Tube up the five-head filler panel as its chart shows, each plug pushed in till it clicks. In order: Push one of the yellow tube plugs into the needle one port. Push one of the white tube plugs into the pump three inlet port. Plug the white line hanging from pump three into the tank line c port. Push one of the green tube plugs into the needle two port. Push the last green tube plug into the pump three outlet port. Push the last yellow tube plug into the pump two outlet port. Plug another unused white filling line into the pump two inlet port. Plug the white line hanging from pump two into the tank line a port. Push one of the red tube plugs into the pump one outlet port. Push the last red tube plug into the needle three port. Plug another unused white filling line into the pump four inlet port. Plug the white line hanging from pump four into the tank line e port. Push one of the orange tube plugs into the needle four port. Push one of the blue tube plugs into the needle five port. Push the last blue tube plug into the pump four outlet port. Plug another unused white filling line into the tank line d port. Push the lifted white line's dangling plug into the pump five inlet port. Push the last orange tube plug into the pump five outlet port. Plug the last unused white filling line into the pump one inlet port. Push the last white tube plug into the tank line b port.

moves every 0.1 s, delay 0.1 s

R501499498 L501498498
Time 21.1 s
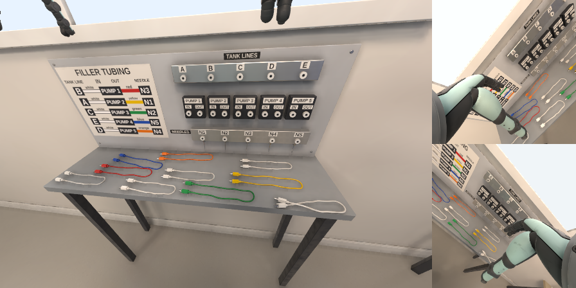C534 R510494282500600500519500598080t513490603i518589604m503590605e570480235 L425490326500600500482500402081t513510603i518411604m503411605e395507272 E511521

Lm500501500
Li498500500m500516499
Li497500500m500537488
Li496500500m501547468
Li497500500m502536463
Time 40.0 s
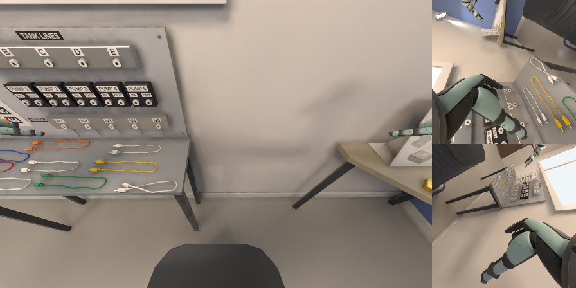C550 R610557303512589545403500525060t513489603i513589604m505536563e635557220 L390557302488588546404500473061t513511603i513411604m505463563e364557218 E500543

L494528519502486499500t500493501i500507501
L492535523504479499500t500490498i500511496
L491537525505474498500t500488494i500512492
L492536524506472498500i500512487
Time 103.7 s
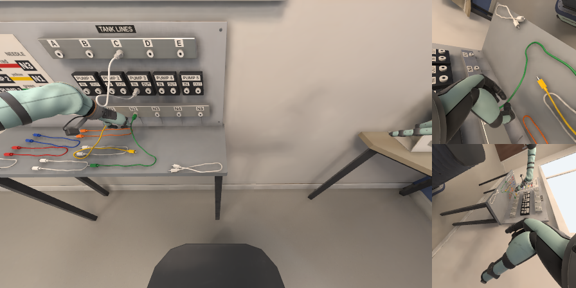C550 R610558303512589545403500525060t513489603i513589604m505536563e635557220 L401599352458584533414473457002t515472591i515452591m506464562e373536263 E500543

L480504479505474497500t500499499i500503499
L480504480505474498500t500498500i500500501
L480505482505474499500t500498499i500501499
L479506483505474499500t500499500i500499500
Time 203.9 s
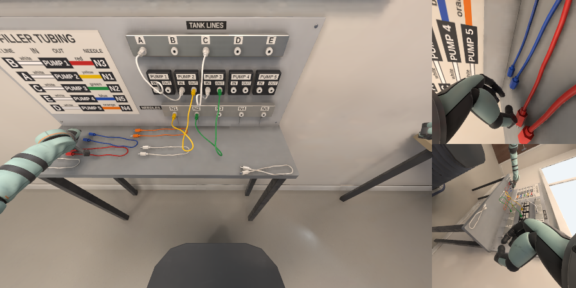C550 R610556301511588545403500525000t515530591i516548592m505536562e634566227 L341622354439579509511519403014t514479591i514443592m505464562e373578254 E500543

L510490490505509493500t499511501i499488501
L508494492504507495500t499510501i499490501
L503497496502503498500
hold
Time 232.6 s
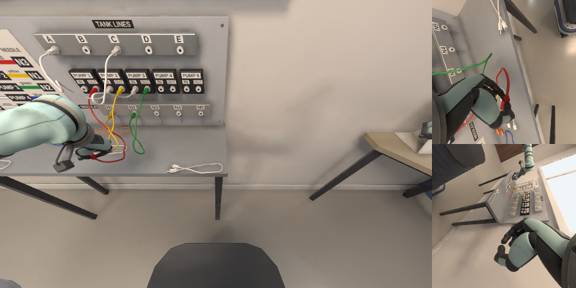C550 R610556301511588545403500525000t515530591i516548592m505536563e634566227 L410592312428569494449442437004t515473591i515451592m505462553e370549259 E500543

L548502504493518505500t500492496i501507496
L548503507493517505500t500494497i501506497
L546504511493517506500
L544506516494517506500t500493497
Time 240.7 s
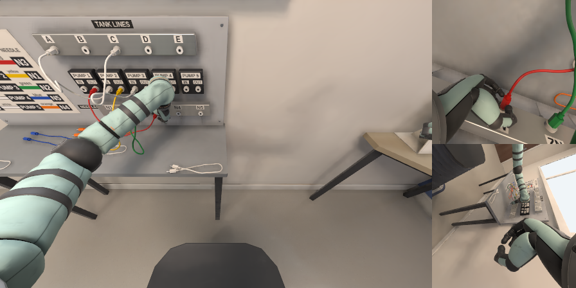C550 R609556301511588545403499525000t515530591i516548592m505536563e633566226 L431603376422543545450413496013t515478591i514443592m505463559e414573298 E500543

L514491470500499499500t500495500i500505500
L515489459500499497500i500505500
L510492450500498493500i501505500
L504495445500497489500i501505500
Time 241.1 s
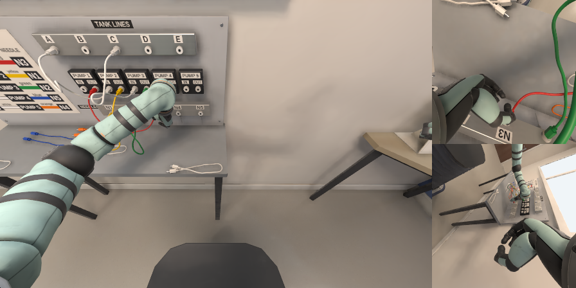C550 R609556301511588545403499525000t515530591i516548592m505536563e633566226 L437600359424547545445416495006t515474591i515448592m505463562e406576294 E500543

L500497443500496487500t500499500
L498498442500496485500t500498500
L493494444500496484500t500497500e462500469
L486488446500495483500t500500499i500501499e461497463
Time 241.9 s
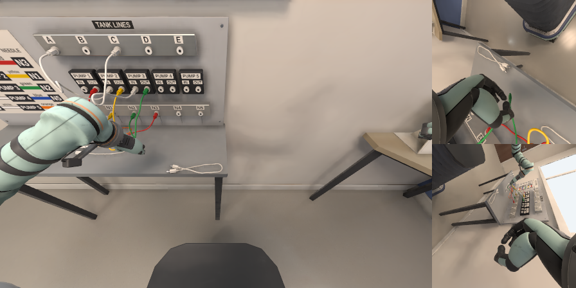C550 R610556301511588545403499525000t515530591i516548592m505536563e634566227 L426590317451577542413453484000t515471590i516453591m506464562e373572259 E500543

L458463479502496482500e481498447
L458463482502496483500e489503456
L457463483502496484500e494504465
L457463483502496485500
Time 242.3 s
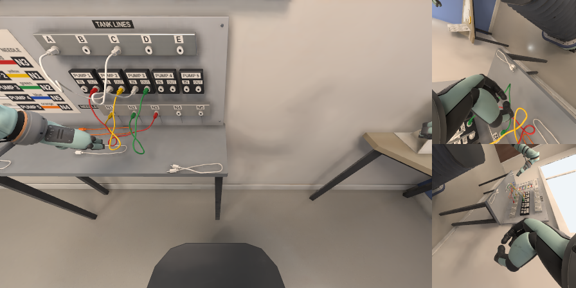C550 R610556301511588545403499525000t515530591i516548592m505536563e634566227 L408574309472586543405479478000t515470590i516452592m506463563e367574239 E500543

L458464484502497487500
L460465484502498489500
L465469486502498491500
L472476489501498494500
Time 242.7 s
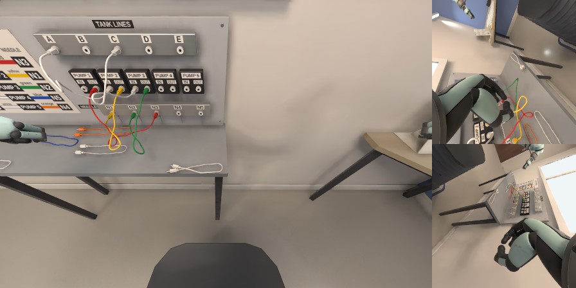C550 R610556301511588545403499525000t515530591i516548592m505536563e634566227 L392560303486588545403498475000t515470590i516452592m506463563e366571231 E500543

L484486493
L495494497
hold
hold
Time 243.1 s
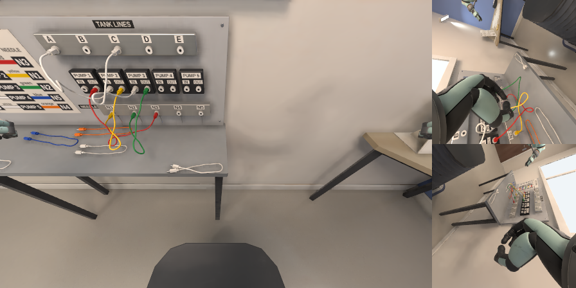C550 R610556301511588545403499525000t515530591i516548592m505536563e634566227 L388557301488588545403500474000t515470590i516452592m506463563e365569229 E500543

hold
hold
L500498499
L501498499
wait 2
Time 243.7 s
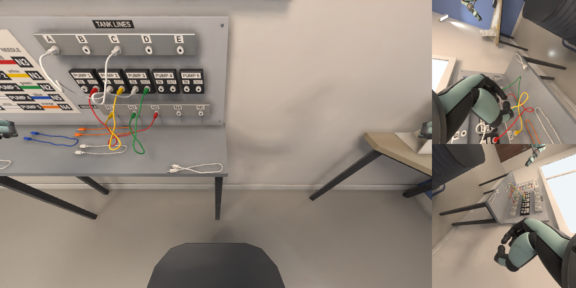C550 R610556301511588545403500525000t515530591i516548592m505536563e634566227 L388557301488588545403500474000t515470590i516452592m506463563e365569229 E500543

hold
B500504500
B500515500
B500530500
B500543500
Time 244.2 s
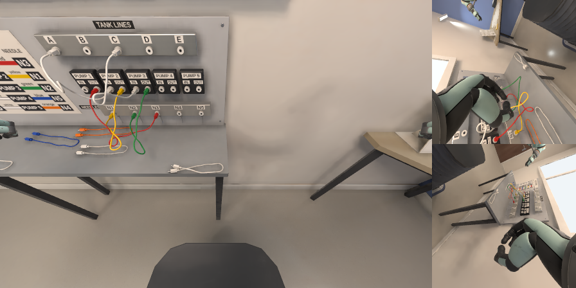C550 R609557301510589545403499525000t515530591i516548592m505536563e629566227 L388556301487588545403499474000t515470590i516452592m506463563e360569229 E500543

B500551500
B500553500
B500548500
B500539500
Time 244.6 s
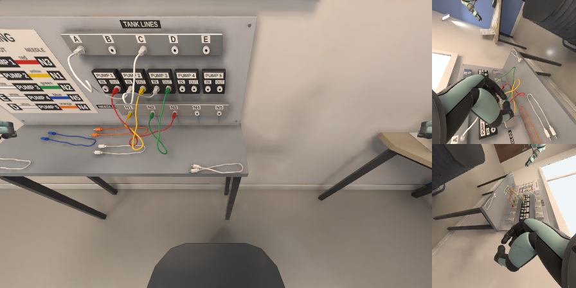C550 R610555301512588545403500525000t515530591i516548592m505536563e633566227 L388557301488589545403500474000t515470590i516452592m506463563e365569229 E500543

B500525500
hold
hold
hold
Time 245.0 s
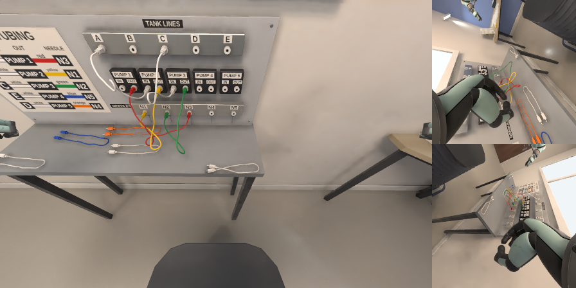C550 R611556301512588545403500525000t515530591i516548592m505536563e636567227 L390557301488588545403500474000t515470590i516452592m506463563e367569229 E500543

L500499499
hold
hold
hold
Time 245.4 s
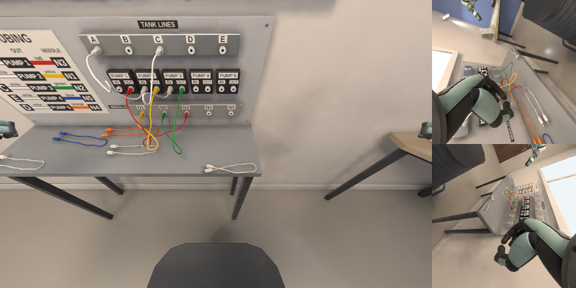C550 R609556301511588545403500525000t515530591i516548592m505536563e634566227 L388557301488588545403500474000t515470590i516452592m506463563e365569229 E500543

hold
hold
R486505503500496500500t500496500i499504500
R467512508501492499500t499491500i498510500
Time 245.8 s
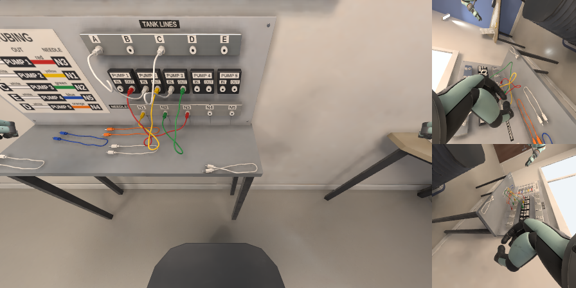C550 R609556301511588545403499524000t515530591i516548592m505536563e634567228 L388557301488588545403500474000t515470590i516452592m506463563e365569229 E500543

R455517511502488499500t499486500i498515500
R448519513502484500500t499484501i498517500
R445521514502480500500t499484504i499517504e495509531
R446522514502478499500t499488504i499511504e493511536
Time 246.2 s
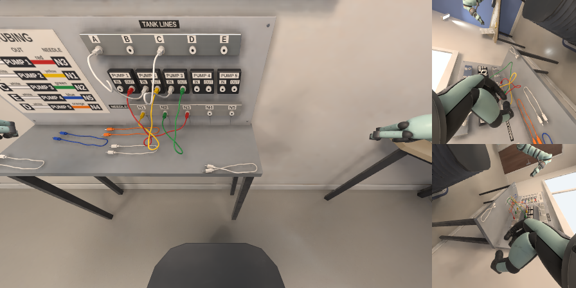C550 R588565307503588548400501504023t514515591i513565592m505536563e633570238 L388557301488588545403500474000t515470590i516452592m506463563e366569229 E500543

R446521514503476500500e490512540
R445521514503475501500e485515544
R445521514503474501500e479519548
R445521514504473500500e472521550
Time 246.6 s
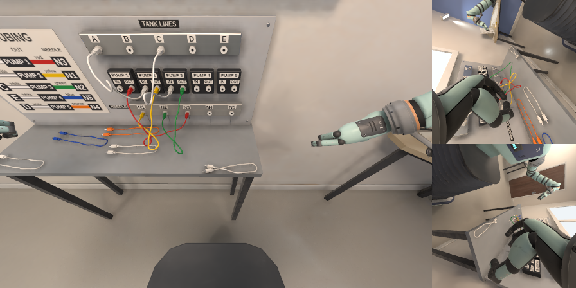C550 R564575314486586549405502469037t513505595i513573596m505536563e626575257 L388557301487588545403500474000t515470590i516452592m506463563e365569229 E500543

R445521514504472501500e466522549
R445521514503472501500e461521547
R445521514503473501500e457519544
R446521514504474502500e453517540
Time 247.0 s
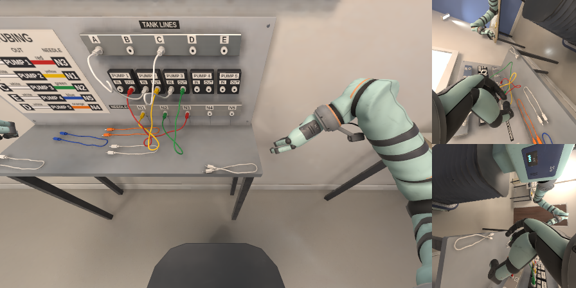C550 R539585320467584542426504433037t513505595i513573596m505536563e610584277 L388557301488588545403500474000t515470590i516452592m506463563e366569229 E500543

R446522514503476502500e450514535
R446523514503477501500e448511531
R446524514503479502500e446509526
R449527513503482502500e447509520
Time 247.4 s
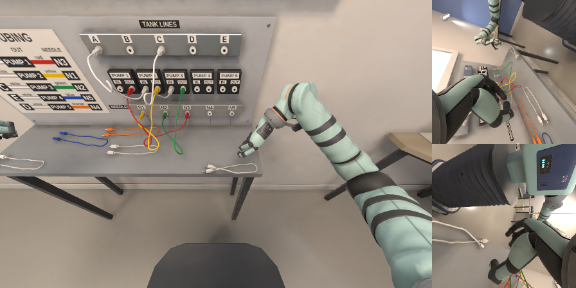C550 R515596326451582529455505411037t513505595i513573596m505536563e587589291 L388557301488588545403500474000t515470590i516452592m506463563e366569229 E500543

R456530511502485501500e451509513
R464533509502488501500
R477531505502494501500
R489527501
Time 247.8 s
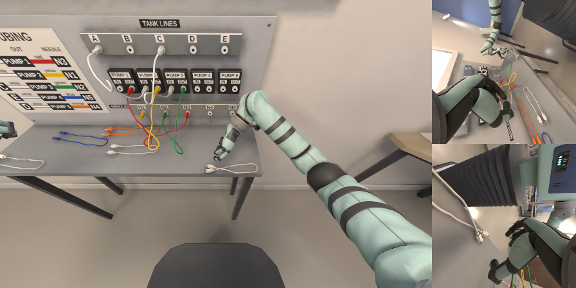C550 R497609331445581520474506404037t513505595i513573596m505536563e570592294 L389557301488588545403500474000t515470590i516452592m506463563e366569228 E500543

R497518500
R500509499
R501503499
hold
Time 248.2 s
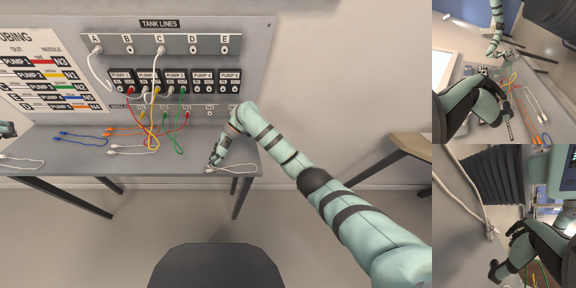C550 R495617331444581520474506404037t513505595i513573596m505536563e568595292 L389557301488588545403500474000t515470590i516452592m506463563e366569229 E500543

hold
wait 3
R502499499
hold
hold
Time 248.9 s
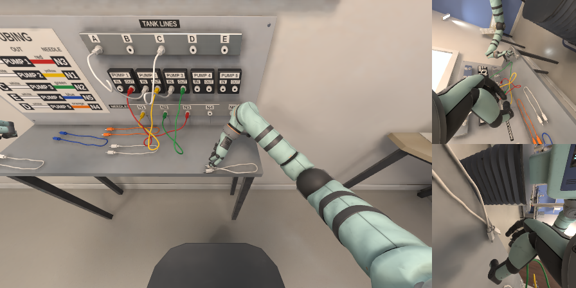C550 R495617331445581520474507404037t513505595i513573596m505536563e568595292 L389557301488588545403500474000t515470590i516452592m506463563e366569229 E500543

hold
R501499501t500497504i500503504
R500501502500499500500t500497503i500503503
R500502502t500495506i500504506
R500502502t500498502i500502502
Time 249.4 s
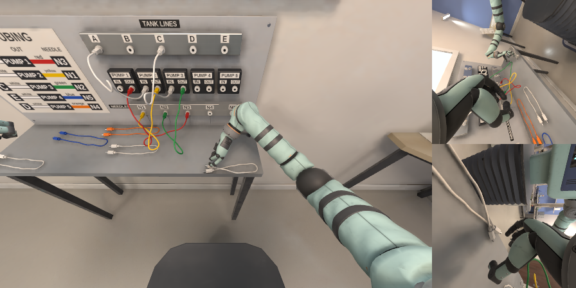C550 R495618332444581520475507403041t513503598i512576599m505536563e567595293 L389557301488588545403500474000t515470590i516452592m506463563e366569229 E500543

R501502502t500496505i500503505
R501501502i500502502
R500501502t501494504i500504504
R500502502t500498502i500502502
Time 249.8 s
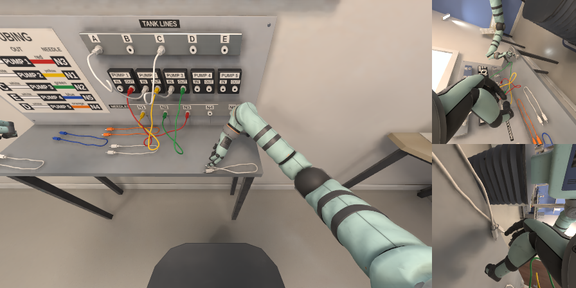C550 R495619333444581520475507403048t513498603i512581604m505536563e566595293 L389557301488588545403500474000t515470590i516452592m506463563e366569229 E500543

R501502502t500495500i501505500
R503502502
R503502501t500494498i501505498
R502502500t500496499i500504499
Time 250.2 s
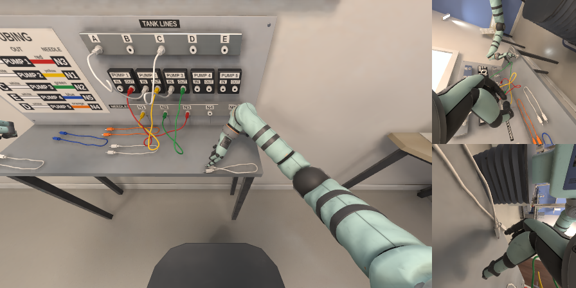C550 R495621335444581520475506403056t513493604i513586605m505536563e566595293 L389557301488588545403500474000t515470590i516452592m506463563e366569229 E500543

R501504500
R501506499
R501504499
R501502499
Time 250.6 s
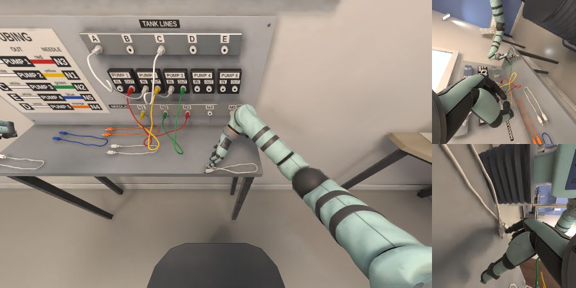C550 R495623335444581520475507403061t513489603i513589604m505536563e565596292 L389557301488588545403500474000t515470590i516452592m506463563e366569229 E500543

R502501501
R502501503
R503501504
R504502505
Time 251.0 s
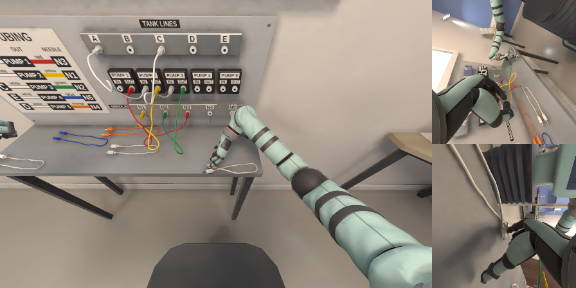C550 R495624336444581520475506403061t513489603i513589604m505536563e564595293 L389557301488588545403500474000t515470590i516452592m506463563e366569229 E500543

R504501506
R505500507
R506499507
R506499507
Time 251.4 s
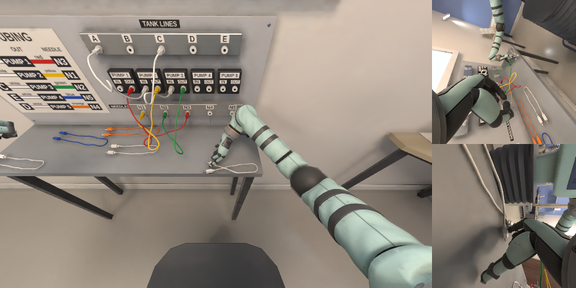C550 R497625339444581520475506403061t513489603i512590603m505536563e564594294 L389557301488588545403500474000t515470590i516452592m506463563e366569229 E500543

R505499507i501499501
R505498505
R503498502i501498501
Rt500503501
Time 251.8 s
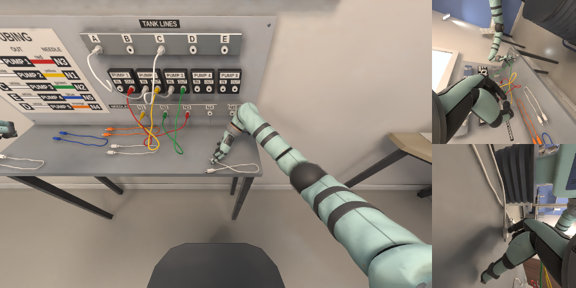C550 R499625342444581520475506403061t513489603i513589604m505536563e563592295 L389557301488588545403500474000t515470590i516452592m506463563e366569229 E500543

R501496497t500508501i500501500
R500493495t500511498
R499492493501503500500t500512493
R499492492500507500500t500511488
